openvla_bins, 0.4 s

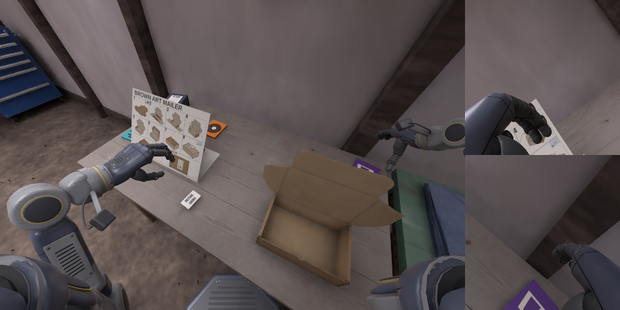R 529 -6 595, -9 62 78, 34 -72 61, 96, tips 15 -33 109, 21 127 110, 4 128 111, -12 128 107, -30 123 86. L -191 31 469, 33 20 92, -47 88 -2, 34, tips 14 -22 124, 23 -71 126, 7 -71 126, -10 -40 66, -22 -39 60. Base. Head 0 48. Camera 623, 0 -67 -74

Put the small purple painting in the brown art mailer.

173 142 189 123 168 173 255 128 128 128 128 128 128 128 128 128 128 128 128 128 128 128 128 128 128 128 128 128 88 128 128 128 128 128 128 128 128 128 128 128 128 128 128 128 128 128 128 128 128
